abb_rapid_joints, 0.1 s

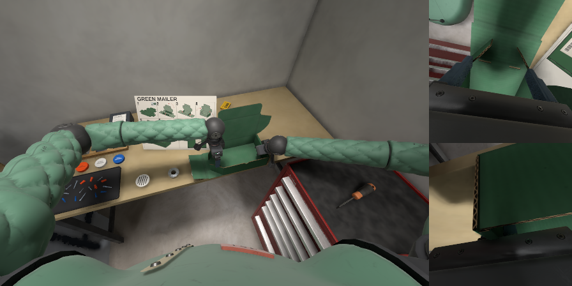R joints 55 59 -94 115 28 -51 65, 665 -279 24, 49 11 -87, -22 97 -1, 10. L joints 61 29 -91 110 61 -85 6, 596 -21 84, 0 -1 -100, 97 23 0, 98. Torso joints 891. Base. Head -2 52. Camera 131 -5 793, 61 -2 -79, -4 -100 0
T_ROB_R: MoveAbsJ [55.2,59.3,-94.1,114.6,28.4,-51.5,64.6], vmax, fine, tool0;
T_ROB_R: g_MoveTo 9.7;
T_ROB_L: MoveAbsJ [60.9,28.8,-90.6,110.5,60.8,-85.1,6.2], vmax, fine, tool0;
T_ROB_L: g_MoveTo 97.9;
Set_torso [891.0];
Set_base [0.0,0.0,0.0];
Set_head [-2.0,52.0];

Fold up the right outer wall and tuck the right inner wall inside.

T_ROB_R: MoveAbsJ [53.0,58.5,-93.9,113.1,23.0,-49.5,67.5], vmax, fine, tool0;
T_ROB_R: g_MoveTo 24.7;
T_ROB_L: MoveAbsJ [60.8,28.6,-90.9,110.3,60.3,-85.2,6.3], vmax, fine, tool0;
T_ROB_L: g_MoveTo 98.4;
Set_torso [888.0];
Set_base [0.1,0.1,0.0];
